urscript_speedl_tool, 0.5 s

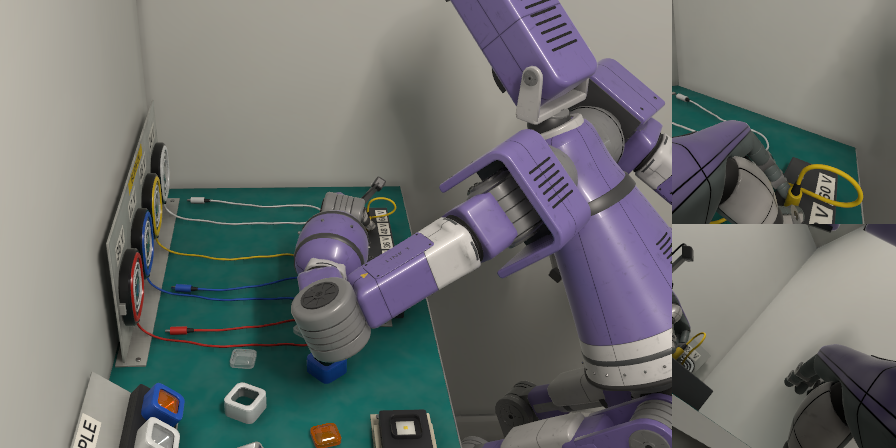R 311 932 1569, -83 34 44, -30 -94 16, 96, tips 15 -12 123, 21 106 124, 4 106 125, -13 107 122. L 68 896 1482, 53 71 46, 63 3 -77, 4, tips 18 -33 124, 16 -60 126, 7 -45 63, -10 -43 56. Base. Camera 954, 1 52 86, 100 -2 0

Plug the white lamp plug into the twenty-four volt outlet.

speedl(in_tool([0.000, 0.000, 0.000, 0.00, 0.00, 0.00]), a=5) # right
rq_move(0) # right
set_thumb([0.000, 0.000, 0.000]) # right
set_index([0.000, 0.000, 0.000]) # right
set_middle([0.000, 0.000, 0.000]) # right
set_ring([0.000, 0.000, 0.000]) # right
speedl(in_tool([0.000, 0.000, 0.000, 0.00, 0.00, 0.00]), a=5) # left
rq_move(221) # left
set_thumb([-0.004, 0.010, 0.000]) # left
set_index([-0.004, -0.015, -0.002]) # left
set_middle([0.000, 0.004, 0.018]) # left
set_ring([0.000, 0.006, 0.018]) # left
set_base([0.000, 0.000, 0.000])
